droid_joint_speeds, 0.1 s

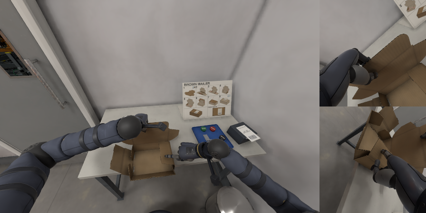R joints -1 45 -19 134 48 -70 -40, 382 -181 860, 31 -14 -94, 25 97 -6, 0, tips 31 83 87, 22 144 96, 6 40 64, -10 38 59, -22 38 54. L joints 64 25 -72 123 28 -98 73, 486 16 997, 15 -2 -99, -98 14 -15, 0, tips 15 -42 124, 22 -54 126, 4 -53 125, -13 -51 121, -28 -50 109. Torso joints 710. Base. Camera 133 -12 1433, 76 -11 -64, -14 -99 0

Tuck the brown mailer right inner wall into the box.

[0.08, 0.05, 0.01, 0.03, 0.06, -0.14, 0.05, 1.00, 0.000, 0.000, 0.000, 0.033, 0.006, -0.010, 0.000, 0.000, 0.000, 0.000, 0.000, 0.000, 0.000, 0.000, 0.000, 0.00, -0.01, 0.00, 0.01, 0.00, -0.01, 0.01, 1.00, 0.000, 0.000, 0.000, 0.000, 0.000, 0.000, 0.000, 0.000, 0.000, 0.000, 0.000, 0.000, 0.000, 0.000, 0.000, 0.001, 0.000, 0.000, 0.00]
